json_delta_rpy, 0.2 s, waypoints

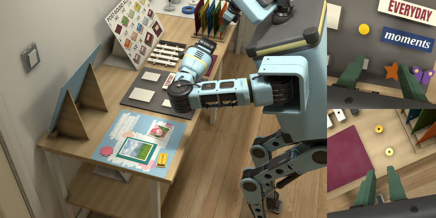R 413 -360 146, 36 -7 -93, -16 -99 1, 20. L 451 25 70, 30 1 -95, 6 -100 1, 57. Base. Camera 25 1365 1144, 29 -69 -66, -93 -38 -1

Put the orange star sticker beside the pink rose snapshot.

{"right": {"position": {"x": 0.0, "y": 0.0, "z": -0.1}, "rotation": {"roll": 0.1, "pitch": 0.0, "yaw": 0.0}}, "left": {"position": {"x": -13.6, "y": -30.4, "z": -1.0}, "rotation": {"roll": 0.2, "pitch": -0.1, "yaw": -0.1}}, "base": {"forward": 0.1, "left": 0.2, "turn_left": 0.0}}
